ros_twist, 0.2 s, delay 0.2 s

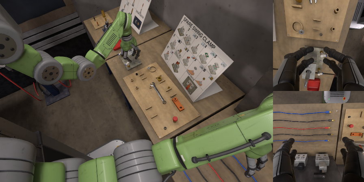R 561 -320 270, 0 0 -100, 0 100 0, 126, tips 18 -74 147, 18 74 147, -18 74 147, -18 -74 147. L 518 371 118, 0 0 -100, -100 -8 0, 25, tips 19 21 146, 18 -21 146, -18 -20 146, -18 22 146. Base. Camera 299 -316 817, 15 53 -83, 88 -46 -14

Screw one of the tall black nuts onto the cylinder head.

right_twist: {linear: {x: 0.000, y: 0.000, z: 0.000}, angular: {x: 0.00, y: 0.00, z: 0.00}}
right_gripper: {position: 0.126}
right_thumb: {thumb_x: 0.000, thumb_y: 0.000, thumb_z: 0.000}
right_index: {index_x: 0.000, index_y: 0.000, index_z: 0.000}
right_middle: {middle_x: 0.000, middle_y: 0.000, middle_z: 0.000}
right_ring: {ring_x: 0.000, ring_y: 0.000, ring_z: 0.000}
left_twist: {linear: {x: -0.004, y: -0.013, z: -0.090}, angular: {x: 0.02, y: -0.01, z: 0.03}}
left_gripper: {position: 0.019}
left_thumb: {thumb_x: 0.000, thumb_y: 0.014, thumb_z: 0.010}
left_index: {index_x: 0.000, index_y: -0.017, index_z: 0.009}
left_middle: {middle_x: 0.000, middle_y: -0.020, middle_z: 0.009}
left_ring: {ring_x: 0.000, ring_y: 0.016, ring_z: 0.009}
cmd_vel: {linear: {x: 0.000, y: 0.000}, angular: {z: 0.00}}
